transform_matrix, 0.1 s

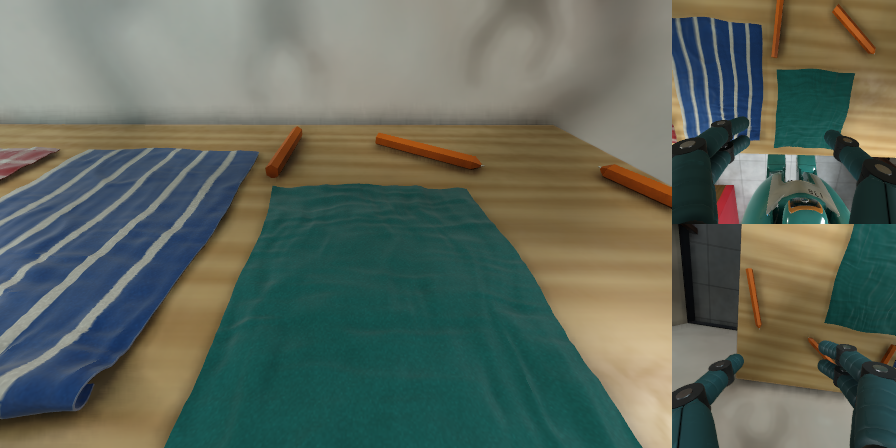R 516 -313 1063, 0 0 -100, -21 98 0, 82, tips 0 -54 146, 12 46 147, -12 46 147. L 427 60 1076, 0 0 -100, -2 -100 0, 83, tips 0 54 146, 12 -46 147, -12 -46 147. Base. Head 0 38. Camera 188 0 971, 79 0 -61, 0 -100 0
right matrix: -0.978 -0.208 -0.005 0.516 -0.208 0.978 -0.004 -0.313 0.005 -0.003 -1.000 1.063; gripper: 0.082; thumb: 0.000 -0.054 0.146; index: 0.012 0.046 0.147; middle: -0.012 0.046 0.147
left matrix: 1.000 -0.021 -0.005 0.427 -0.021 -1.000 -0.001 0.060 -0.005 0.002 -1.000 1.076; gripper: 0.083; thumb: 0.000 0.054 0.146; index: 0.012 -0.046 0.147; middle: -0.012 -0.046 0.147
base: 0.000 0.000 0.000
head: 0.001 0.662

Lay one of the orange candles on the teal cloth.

right matrix: -0.959 -0.284 -0.005 0.528 -0.284 0.959 0.004 -0.294 0.003 0.005 -1.000 1.043; gripper: 0.064; thumb: 0.000 -0.046 0.146; index: 0.012 0.034 0.147; middle: -0.012 0.034 0.147
left matrix: 1.000 -0.030 0.004 0.448 -0.030 -1.000 -0.001 0.062 0.004 0.001 -1.000 1.055; gripper: 0.066; thumb: 0.000 0.046 0.146; index: 0.012 -0.035 0.147; middle: -0.012 -0.035 0.147
